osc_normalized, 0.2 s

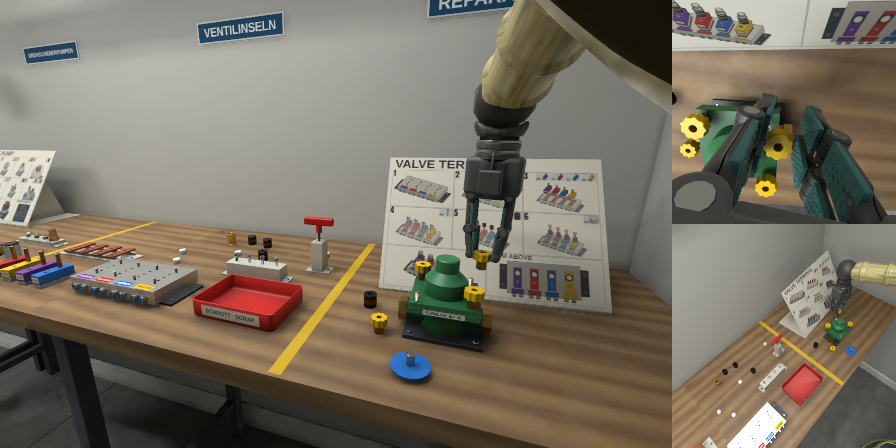R 899 -179 136, 0 1 -100, -5 -100 -1, 26. Base. Camera 313 -227 321, 84 48 -26, 50 -87 -1

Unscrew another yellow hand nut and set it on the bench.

[0.028, -0.078, -0.068, -0.010, 0.007, -0.286, 0.70, 0.000, 0.000, 0.000]
